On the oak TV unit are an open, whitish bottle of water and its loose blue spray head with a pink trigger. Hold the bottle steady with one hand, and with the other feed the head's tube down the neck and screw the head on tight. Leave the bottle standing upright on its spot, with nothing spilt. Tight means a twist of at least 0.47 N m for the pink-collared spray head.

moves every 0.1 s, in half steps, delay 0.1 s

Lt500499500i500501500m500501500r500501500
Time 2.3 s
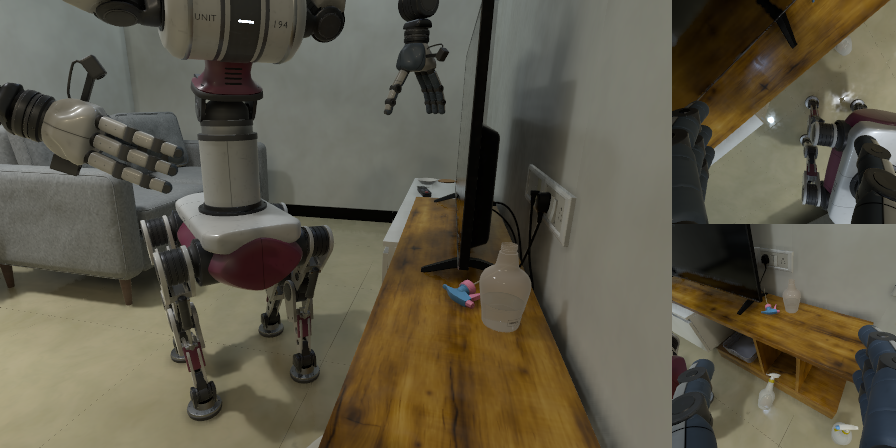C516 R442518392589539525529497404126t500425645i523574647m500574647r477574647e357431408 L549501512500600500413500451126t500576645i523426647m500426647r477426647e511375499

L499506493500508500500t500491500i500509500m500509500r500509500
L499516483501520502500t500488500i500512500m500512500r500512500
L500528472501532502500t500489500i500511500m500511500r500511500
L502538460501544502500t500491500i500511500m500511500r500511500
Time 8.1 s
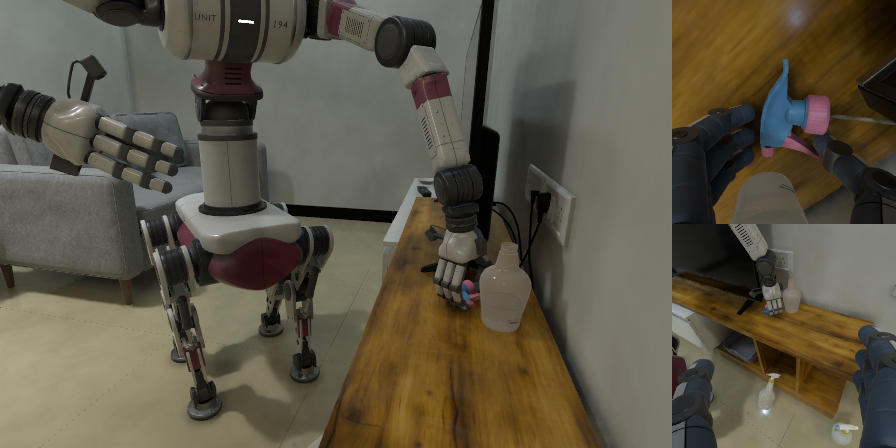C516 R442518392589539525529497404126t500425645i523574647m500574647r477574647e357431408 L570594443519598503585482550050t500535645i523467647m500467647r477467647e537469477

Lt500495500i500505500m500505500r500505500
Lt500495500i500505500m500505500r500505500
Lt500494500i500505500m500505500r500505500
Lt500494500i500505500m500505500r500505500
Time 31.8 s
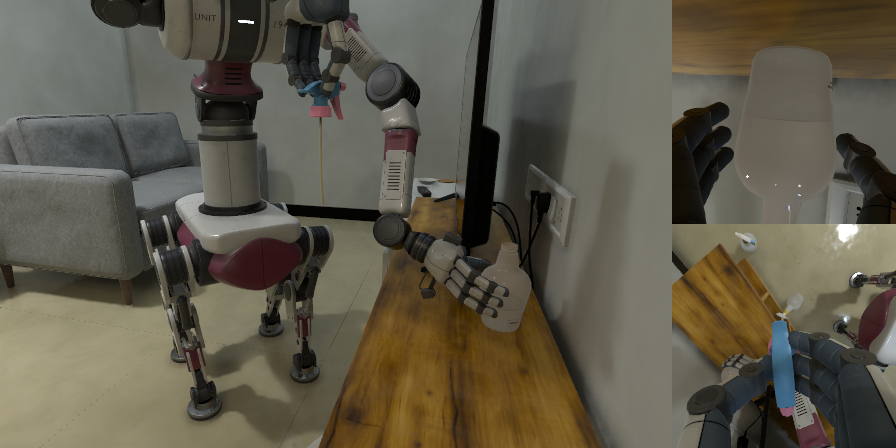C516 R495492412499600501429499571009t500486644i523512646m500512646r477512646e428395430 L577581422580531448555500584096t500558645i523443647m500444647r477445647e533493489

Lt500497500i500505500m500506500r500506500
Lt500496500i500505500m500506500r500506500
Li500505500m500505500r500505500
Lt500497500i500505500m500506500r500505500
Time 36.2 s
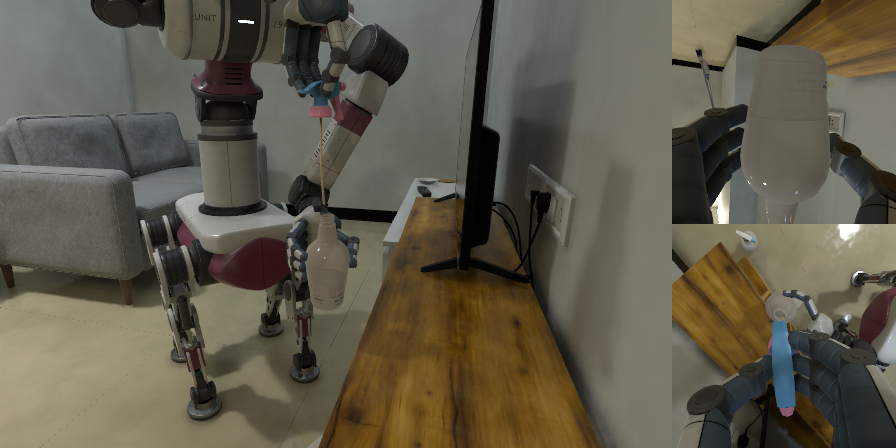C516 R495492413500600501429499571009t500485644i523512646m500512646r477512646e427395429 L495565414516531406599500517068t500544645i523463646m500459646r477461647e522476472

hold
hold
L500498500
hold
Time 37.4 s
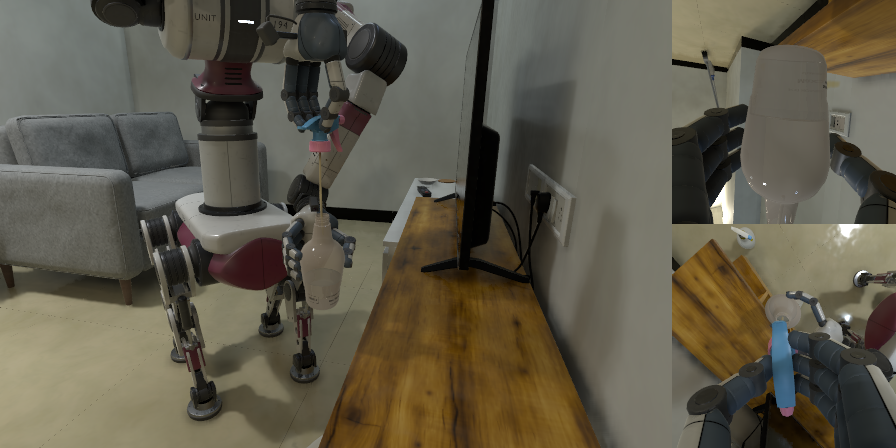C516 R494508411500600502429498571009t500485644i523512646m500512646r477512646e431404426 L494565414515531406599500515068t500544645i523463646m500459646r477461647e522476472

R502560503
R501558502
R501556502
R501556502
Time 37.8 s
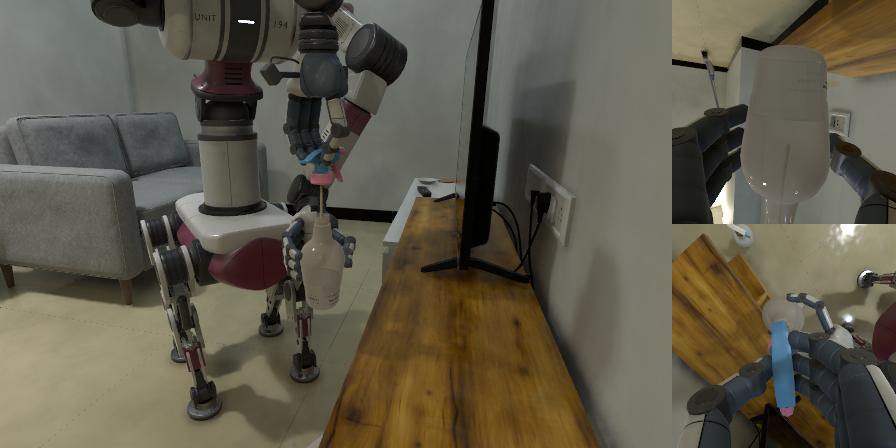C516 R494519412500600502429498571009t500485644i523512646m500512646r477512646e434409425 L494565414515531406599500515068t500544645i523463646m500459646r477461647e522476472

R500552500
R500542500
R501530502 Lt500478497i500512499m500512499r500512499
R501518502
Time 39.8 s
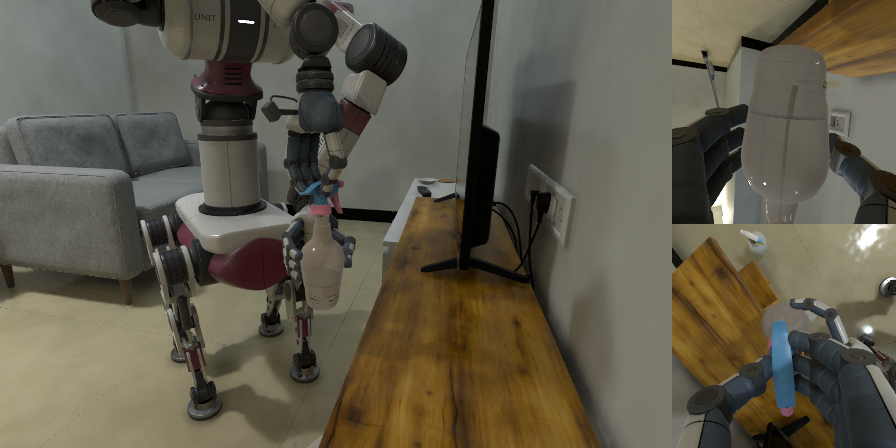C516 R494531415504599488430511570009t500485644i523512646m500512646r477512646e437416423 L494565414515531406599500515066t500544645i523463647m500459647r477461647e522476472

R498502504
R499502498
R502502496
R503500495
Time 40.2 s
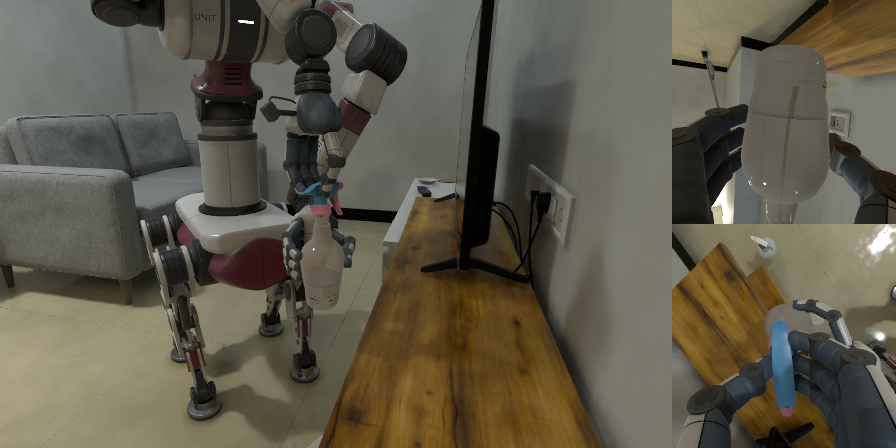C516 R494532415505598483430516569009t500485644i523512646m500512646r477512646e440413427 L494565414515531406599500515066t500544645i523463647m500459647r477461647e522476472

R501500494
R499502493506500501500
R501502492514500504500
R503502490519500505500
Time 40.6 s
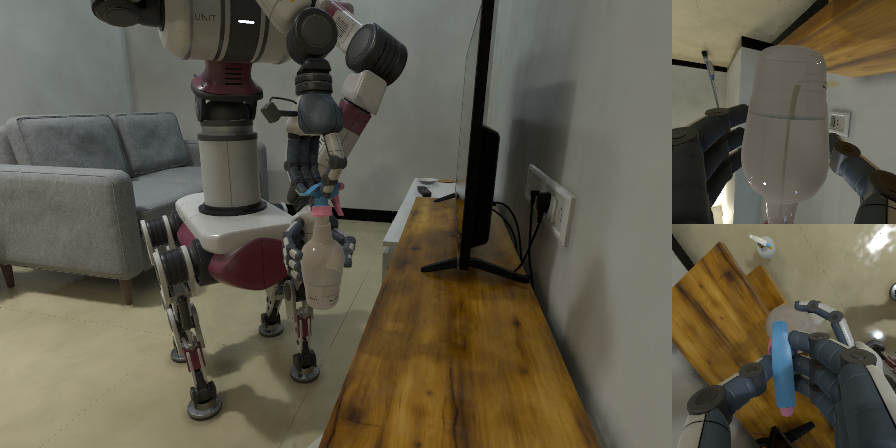C516 R494532414504599485430513570009t500485644i523512646m500512646r477512646e439414426 L494565414515531406599500515066t500544645i523463647m500459647r477461647e522476472

R503502490519500505500
R502502493515500503500
R502506496512500503500
R499508498510500503500
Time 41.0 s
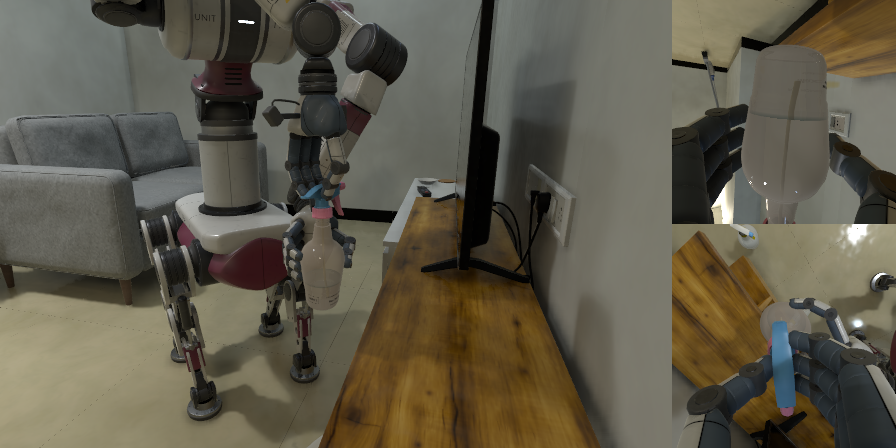C516 R495532412501600499429501571008t500486644i523512646m500512646r477512646e434423418 L494565414515531406599500515066t500544645i523463647m500460647r477461647e522476472

R500510500506500501500
R500498500500500500500t500519492r500487495 L500498500
hold
hold
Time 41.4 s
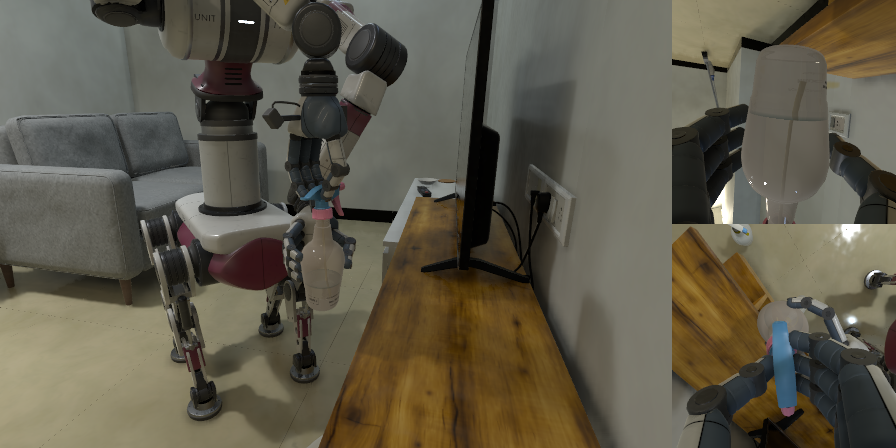C516 R494532412500600501430500571009t500486644i523512646m500512646r477512646e433423418 L494565414515531406599500515066t500544645i523463647m500460647r477461647e522476472

hold
hold
hold
R500498503499500498500
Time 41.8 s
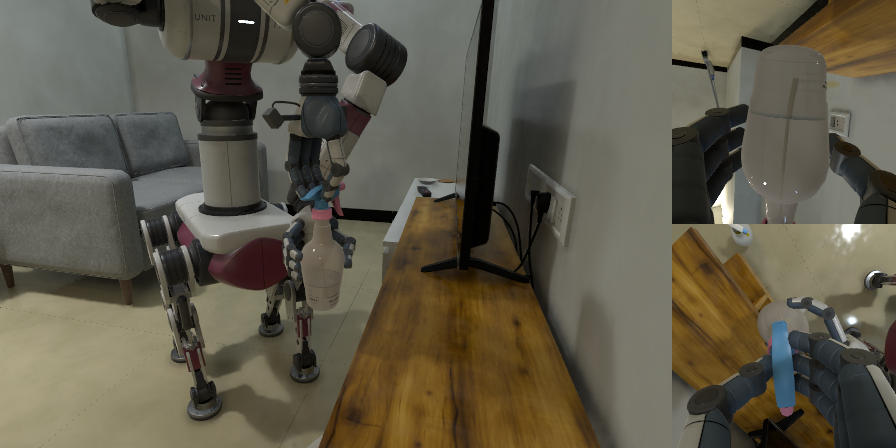C516 R494532412500600501430500571009t500485644i523512646m500512646r477512646e433424418 L494565414515531406599500515066t500544645i523463647m500460647r477461647e522476472

R499496508493500498500
R499494511487500500500
R500494513483500498500
R498500514479500496500
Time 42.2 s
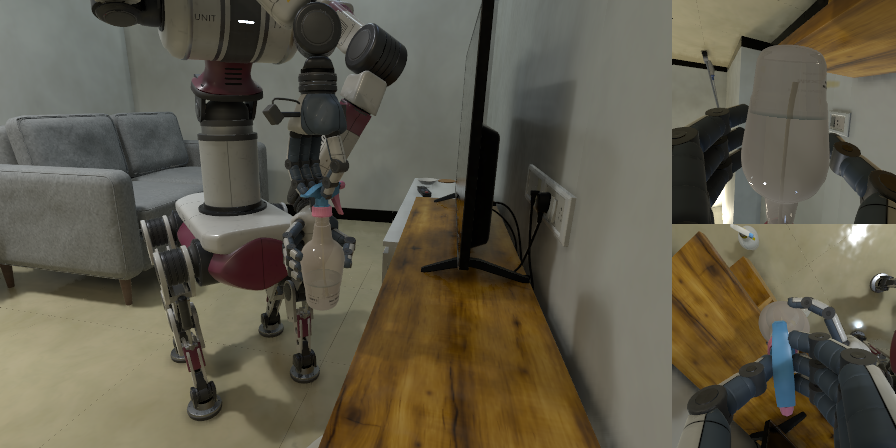C516 R494532414501600493430506571009t500485644i523512646m500512646r477512646e436419421 L494565414515531406599500515066t500544645i523463647m500460647r477461647e522476472

R497502510482500496500
R499502506
R500502500
R499502496
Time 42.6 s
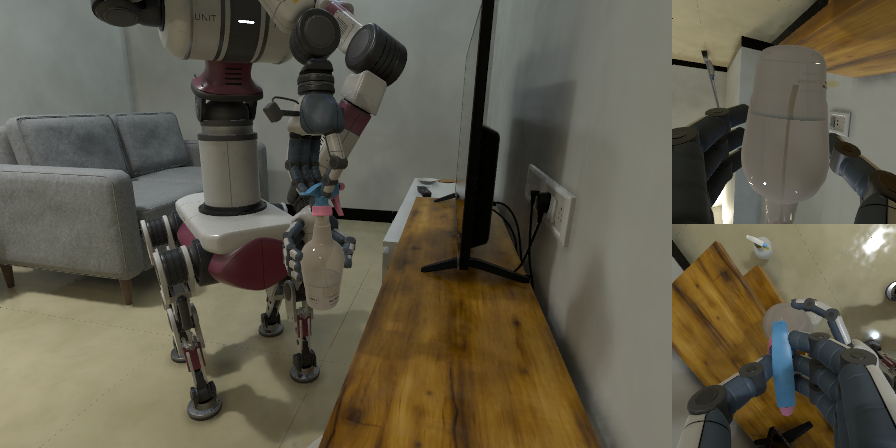C516 R494532415503599485430513570009t500485644i523512646m500512646r477512646e440415426 L494565414515531406599500515066t500544645i523463647m500460647r477461647e522476472

R501500494
R501500494
R502502493506500501500
R501502492512500503500
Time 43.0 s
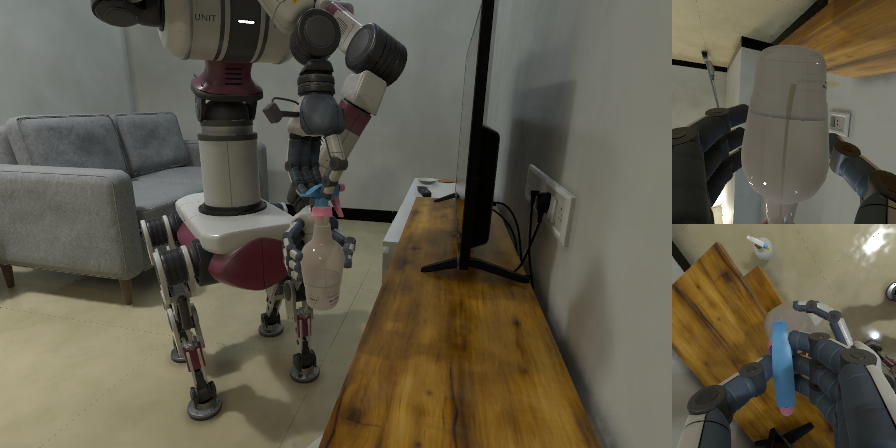C516 R494532414503599486430512570009t500485644i523512646m500512646r477512646e439416425 L494565414515531406599500515066t500544645i523463647m500460647r477461647e522476472

R503502490518500504500
R503502490521500504500
R502504493518500504500 L500498500500500500500
R500506497512500503500
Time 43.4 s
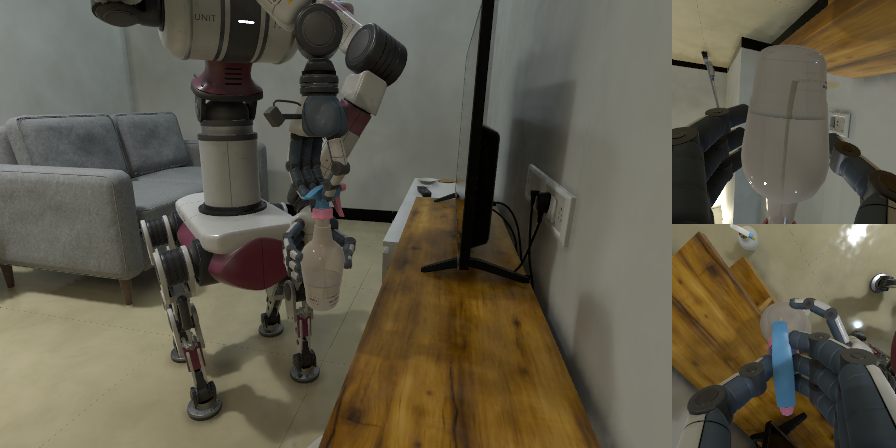C516 R495533412500600500430500571009t500486644i523512646m500512646r477512646e434423419 L494565414515532406599500515066t500544645i523463647m500460647r477462647e522476472

R500508500508500501500
R500498503497500500500 L500498500
R498498501
hold
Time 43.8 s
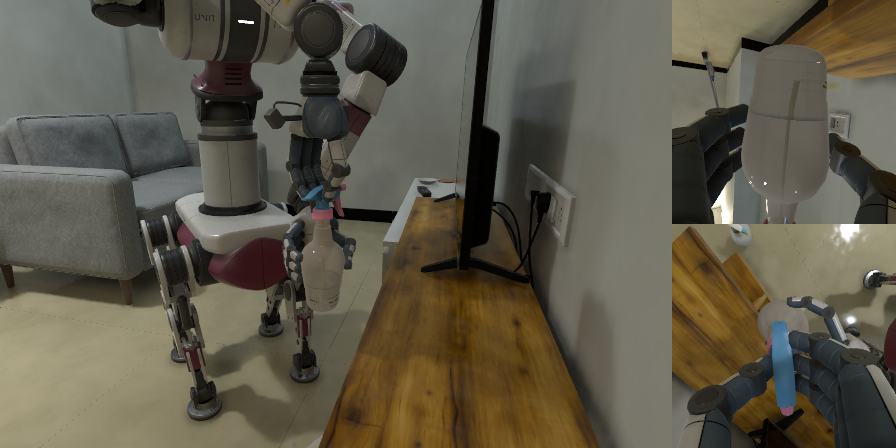C516 R495532412500600500430500571009t500485644i523512646m500512646r477512647e434423418 L494565414515531406599500515066t500544645i523463647m500460647r477462647e522476472

hold
hold
hold
R501498502500498500500
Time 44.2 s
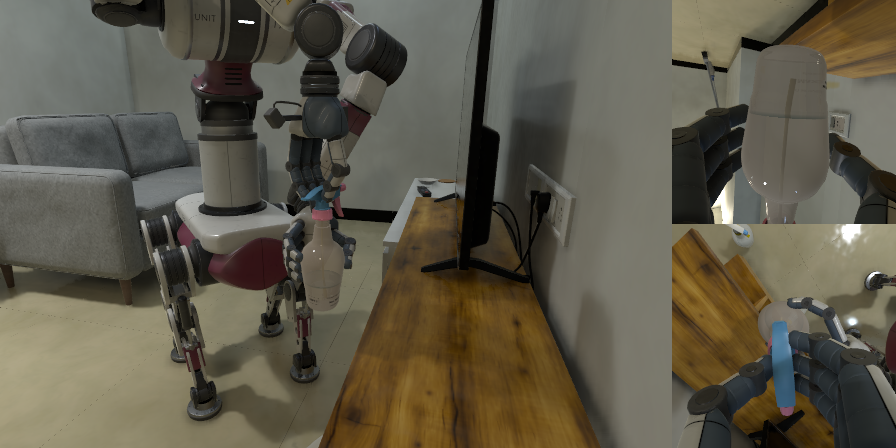C516 R495533412500600500430500571009t500485644i523512646m500512646r477512646e434423418 L494565414515531406599500515066t500544645i523463647m500460647r477462647e522476472

R501500502500496500500
R501500502499492498500
R500500503499488498500
R498500501500486500500
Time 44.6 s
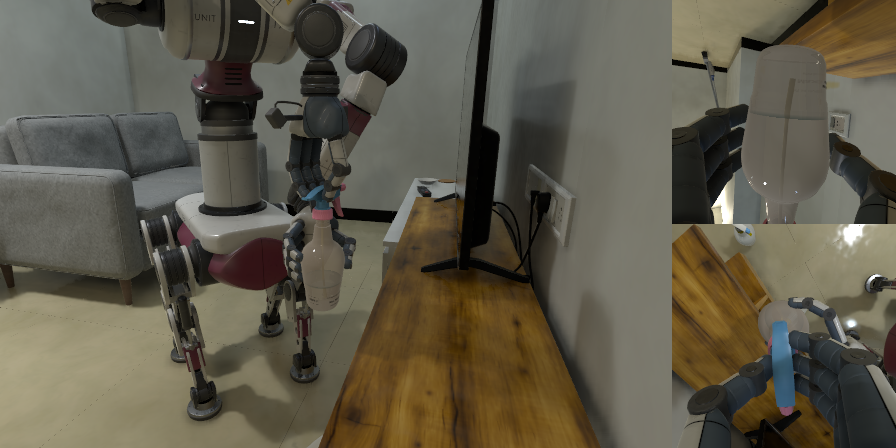C516 R495533413500600500426500567009t500485644i523512646m500512646r477512646e434423418 L494565414515531406599500516066t500544645i523463647m500460647r477462647e522476472

R500500500500486500500
R499500498500486500500
R499500498500486500500
R499502498500486500500
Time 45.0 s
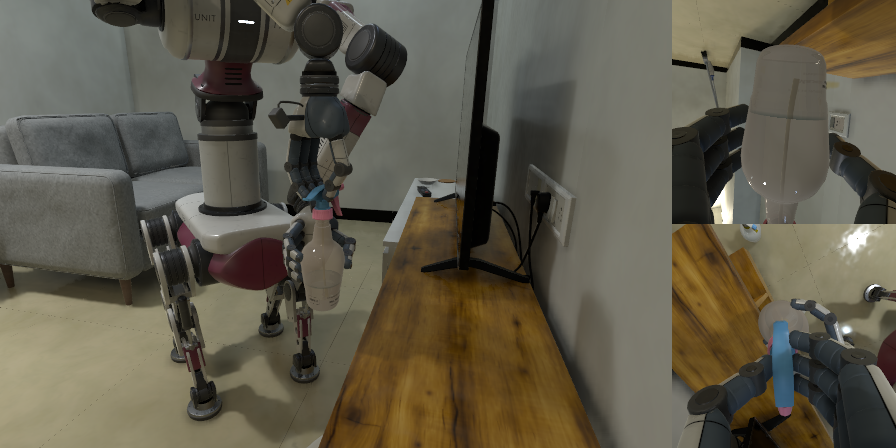C516 R495533413500600500420500559009t500485645i523512646m500512646r477511646e433424418 L494565414515531406599500516066t500544645i523463647m500460647r477462647e522476472

R502502499500488500500
R502500499500488500500
R500500500500488500500
R501502502500488500500
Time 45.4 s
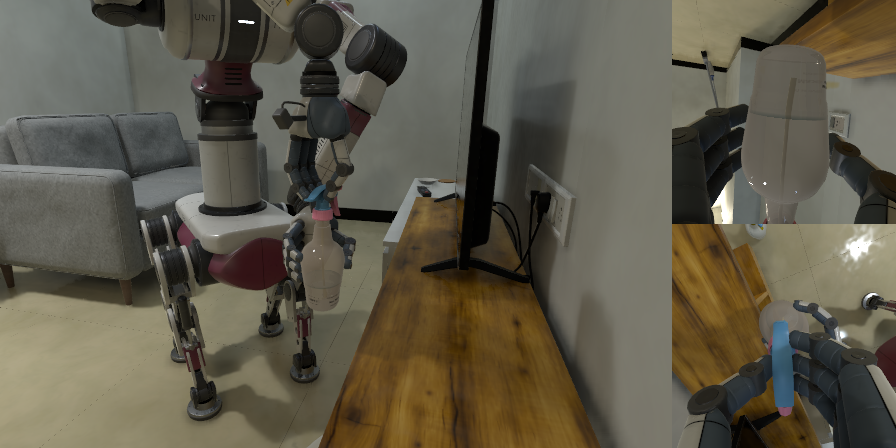C516 R495533412500600500415500552009t500485645i523512646m500512646r477511646e433425417 L494565414515531406599500516066t500544645i523463647m500460647r477462647e522476472

R500502503500488500500
R500500503500492500500
R500500500
R500502500
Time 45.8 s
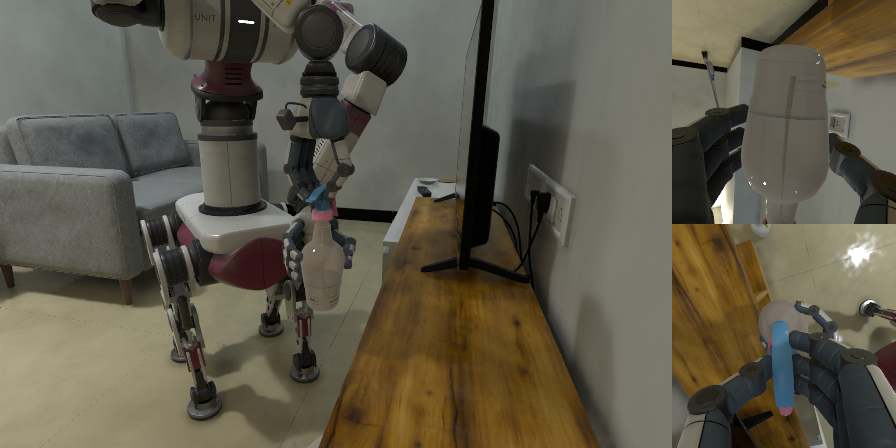C516 R495533413500600500412500547009t500485645i523512646m500512646r477511646e433425417 L494565414515531406599500515066t500544645i523463647m500460647r477462647e522476472

R500506500
R500506500
R500506500
R500506500
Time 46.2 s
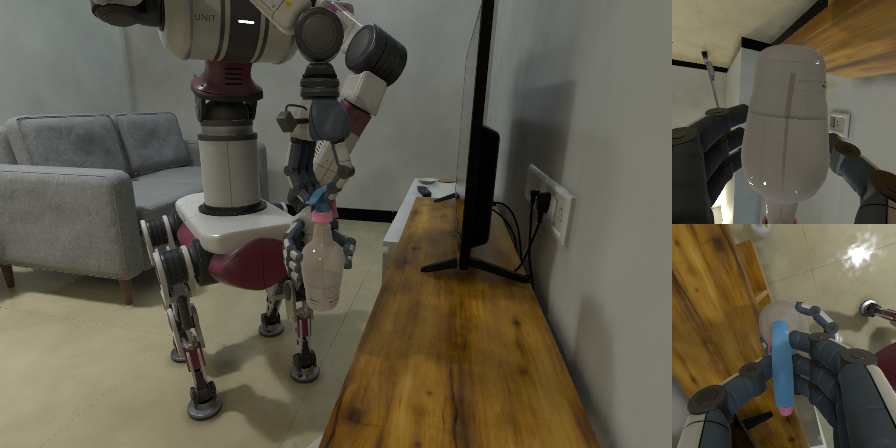C516 R495534412500600500412500547009t500485645i523512646m500512646r477511646e433426417 L494565414515531406599500515066t500544645i523463647m500460647r477462647e522476472

R500508500
R500500500 L500498500
L500498500
hold
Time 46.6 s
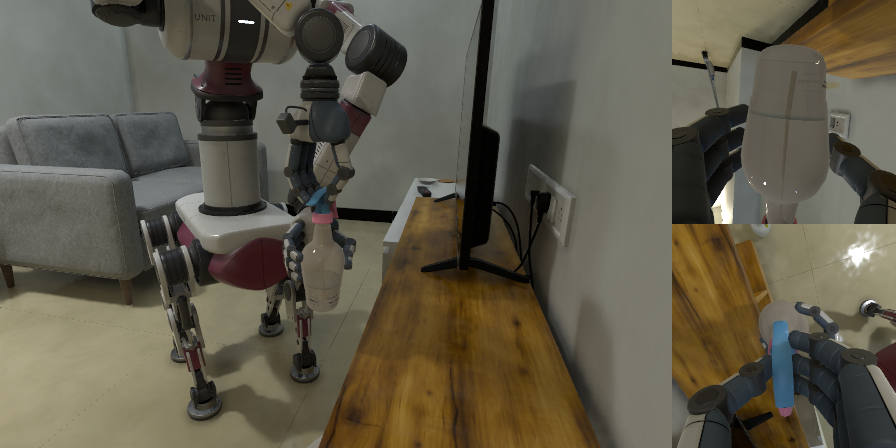C516 R495534412500600500412500547009t500485645i523512646m500512646r477511646e433426417 L494565414515531406599500515066t500544645i523463647m500460647r477462647e522476472

hold
hold
hold
R498500501500528500500
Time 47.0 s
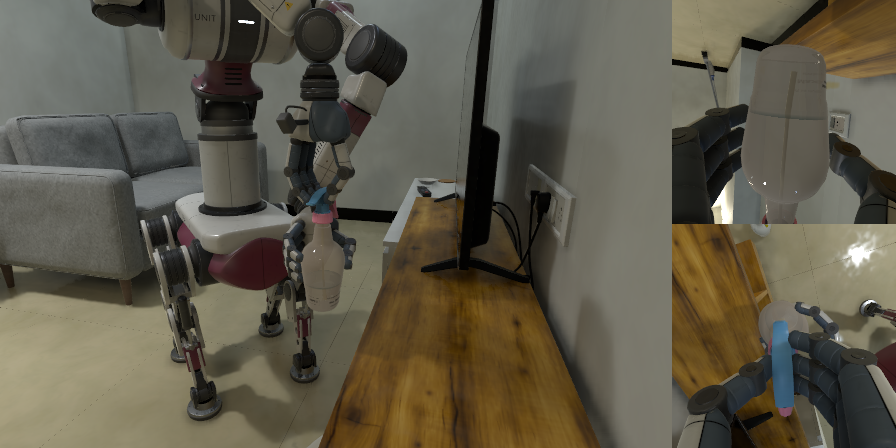C516 R495534412500600500412500547009t500485645i523512646m500512646r477511646e433426417 L494565414515531406599500515066t500544645i523463647m500460647r477462647e522476472

R500500503500556500500
R501500502500566500500
R502500499500570500500
R500500500500586500500
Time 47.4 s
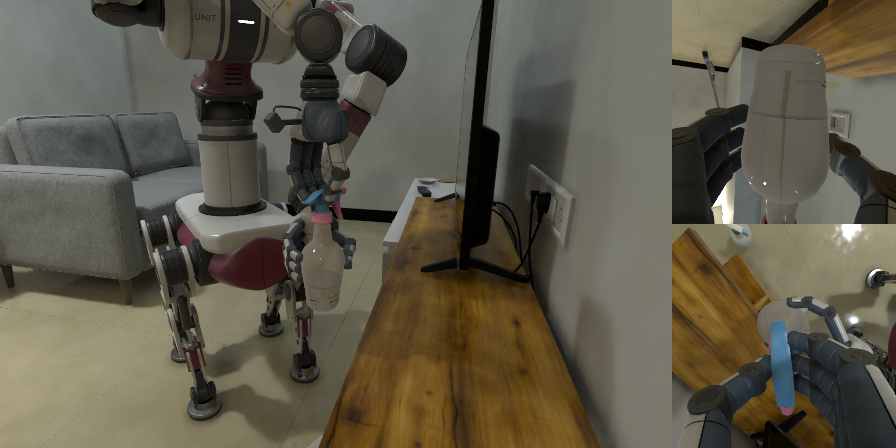C516 R495534413500600500441500581009t500485645i523511646m500512646r477512646e435423419 L494565414514531406599500515066t500544645i523463647m500460647r477462647e522476472

R501500502500602500500
R501500502498608501500
R502500499501608502500
R502500499500608500500
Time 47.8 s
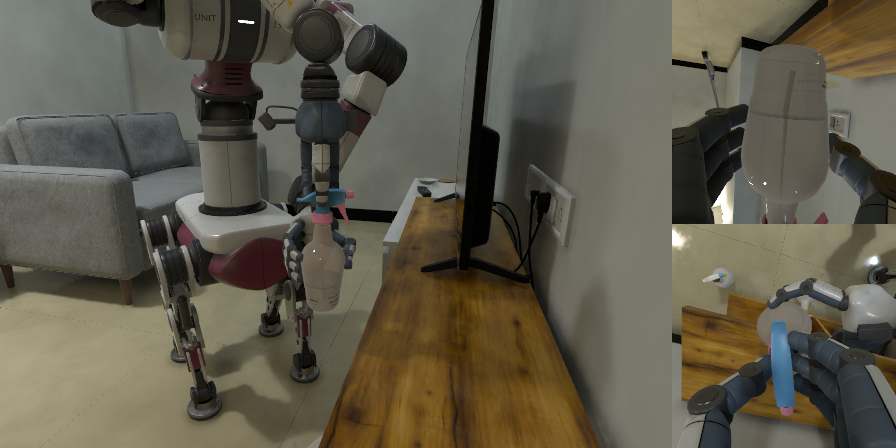C516 R495534413500600500513500599009t500485645i523511646m500512646r477512646e440419424 L494565414515531406599500515066t500544645i523463647m500460647r477462647e522476472

R500502500500610500500
R500500500500610500500
R502500499500610500500
R500500500501610502500t500521490i500490496m500489496r500487494
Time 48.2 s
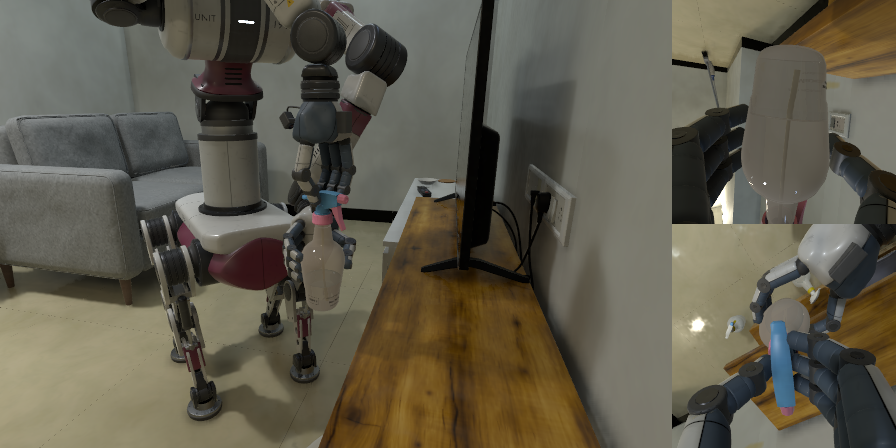C516 R495534413500600500574500568009t500485645i523511646m500511646r477512646e444417429 L494565414514531406599500515066t500544645i523463647m500460647r477462647e522476472

R500500500501610502500e512496516
R502498499500610500500e502500503
R499500498500610500500e498500497
R500500500500610500500e498500497
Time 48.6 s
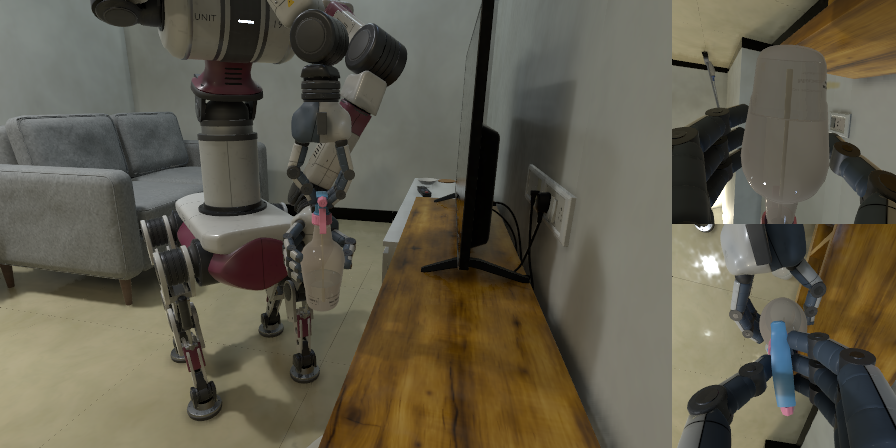C516 R495534412500600500599500485009t500485645i523511646m500512646r477512646e447416433 L494565414514531406599500515066t500543645i523463647m500459647r477462647e522476472

R499500498500610500500e499500498
R500498497500610500500e499500498
R499498498500610500500e499500498
R497500500500610500500e500498500
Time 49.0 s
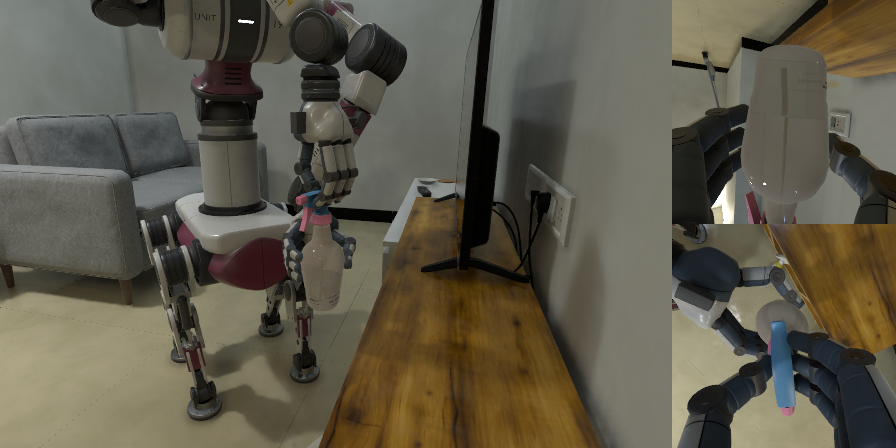C516 R495535412500600500558500419009t500485645i523511646m500512646r477512646e447416432 L494565414515531406599500515066t500543645i523463647m500459647r477461647e522476472

R499500498500610500500e499498498
R498498501500610500500e501498502
R498500501500612500500e500500500
R500500500500612500500e500498503
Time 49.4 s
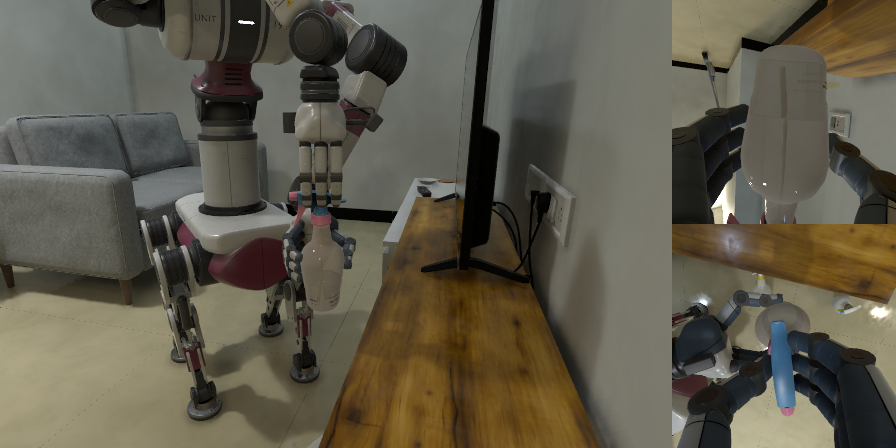C516 R495535412500600500482500402009t500485645i523511646m500512646r477512646e447416432 L494565414515531406599499515066t500543645i523463647m500459647r477461647e522476472

R498500501500610500500e501500502
R498500501500610500500e499498498
R498500501500604500500e496500495
R500498500500572500500
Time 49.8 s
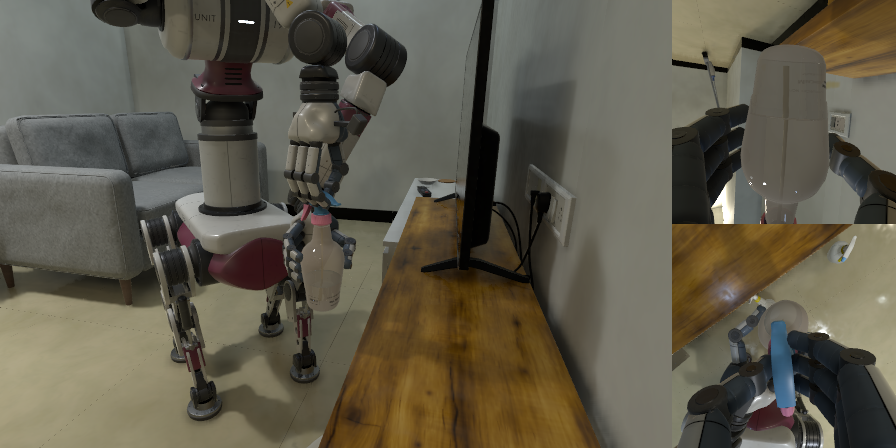C516 R495535412500600500423500436009t500485645i523511646m500512646r477512646e447416432 L494565415514531406599500515066t500543645i523463647m500459647r477462647e522476472

R500498500500538500500
hold
hold
hold
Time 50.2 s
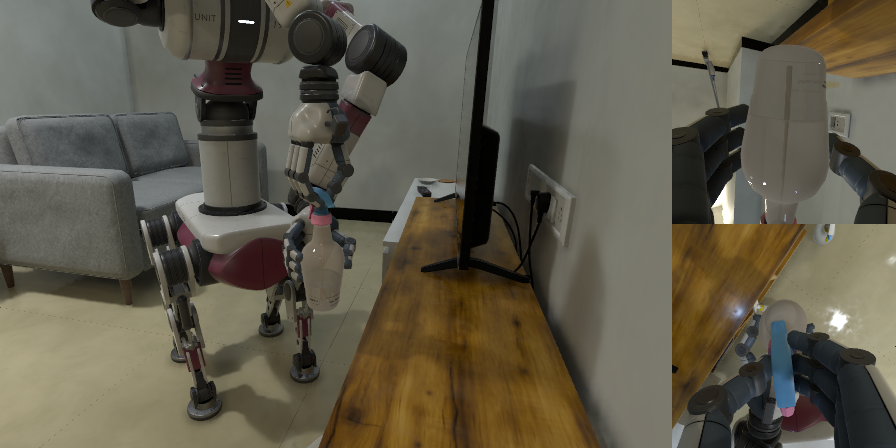C516 R495535412500600500409500457009t500485645i523511646m500512646r477512646e447416433 L494565414514531406599500515066t500543645i523463647m500459647r477462647e522476472

R500498500497502500500
hold
hold
R500498500500500500500
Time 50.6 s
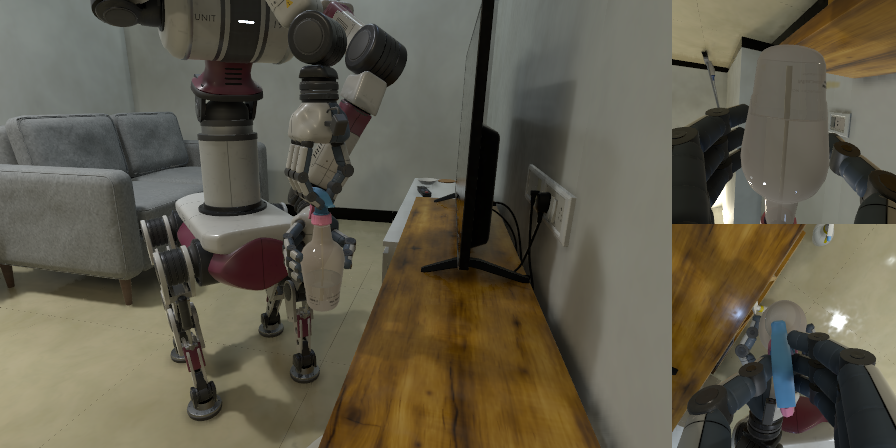C516 R495535412500600499409500458009t500485645i523511646m500512646r477512646e447416433 L494565414514531406599500515066t500543645i523463647m500459647r477462647e522476472

hold
hold
R500500500500500500500t500511496i500494498m500494498r500493498 Lt500473495i500515497m500515498r500514497
Rt500499500i500499500m500499500r500499500 Lt500472494i500516497m500516498r500515497
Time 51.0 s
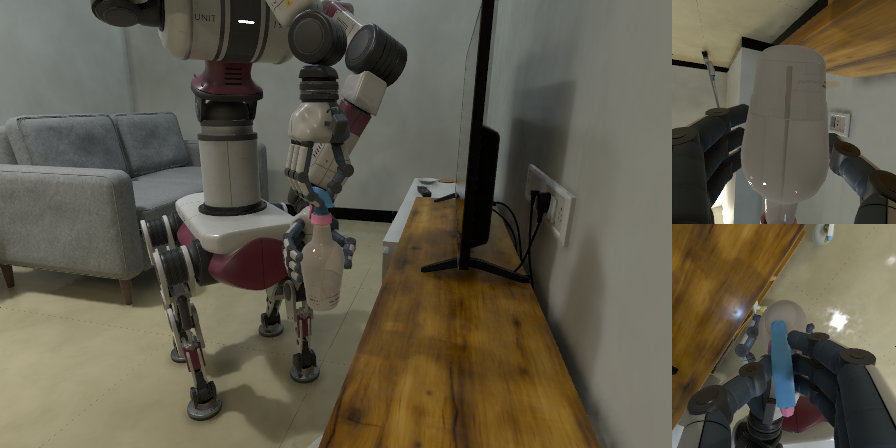C516 R495535412500600500409500458009t500485645i523511646m500512646r477512646e447416433 L494565414514531406599500515066t500543645i523463647m500460647r477462647e522476472

Rt500498500i500501500m500501500r500501500
Rt500498500i500503500m500503500r500503500
Rt500497500i500504500m500504500r500504500
Rt500493500i500509500m500508500r500508500
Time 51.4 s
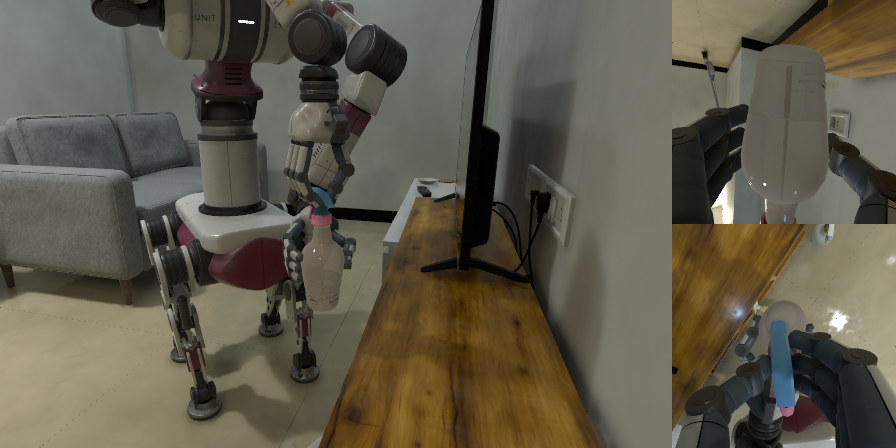C516 R495535412500600500409500458015t500482645i523514647m500514647r477515647e447416433 L494565414515531406599500515065t500542644i523463647m500460647r477462647e522476472

hold
Rt500496500m500506500
Rm500503500
hold
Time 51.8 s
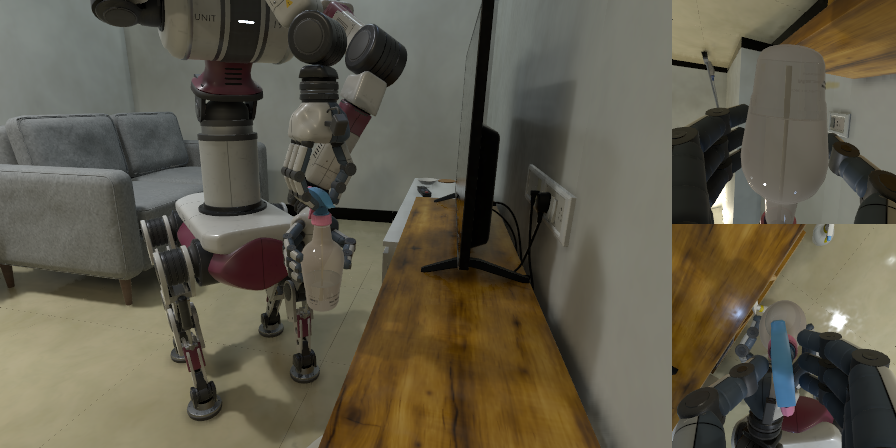C516 R495535412500600500409500458027t500476645i523521647m500522647r477521647e447416433 L494565414515531406599500515065t500542644i523463647m500460647r477462647e522476472

R501490502500498500500r500501500e493496495
R501476502
R502466499501494502500
R501468502501490502500
